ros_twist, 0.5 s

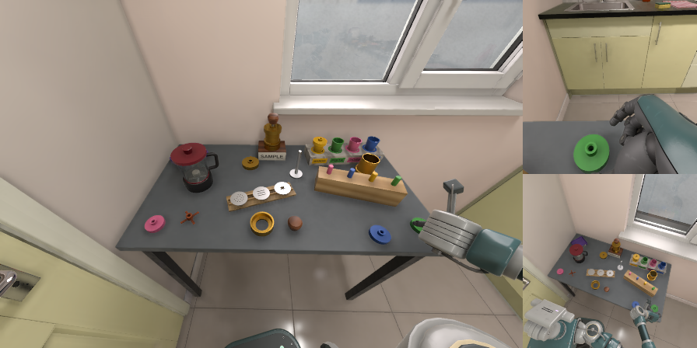R 267 -571 51, 52 -31 -80, -51 -86 0, 46, tips 15 5 124, 15 89 125, 7 44 74, -10 40 66, -21 39 59. Base. Head -13 44. Camera 130 -24 518, 70 -16 -70, -22 -97 0

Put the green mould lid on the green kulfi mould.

twist: {linear: {x: 0.016, y: -0.008, z: -0.024}, angular: {x: 0.00, y: 0.00, z: 0.00}}
gripper: {position: 0.046}
thumb: {thumb_x: 0.000, thumb_y: 0.000, thumb_z: 0.000}
index: {index_x: 0.000, index_y: 0.000, index_z: 0.000}
middle: {middle_x: 0.000, middle_y: 0.000, middle_z: 0.000}
ring: {ring_x: 0.000, ring_y: 0.000, ring_z: 0.000}
little: {little_x: 0.000, little_y: 0.000, little_z: 0.000}
cmd_vel: {linear: {x: 0.000, y: 0.000}, angular: {z: 0.000}}
head: {pan: 0.00, tilt: 0.00}
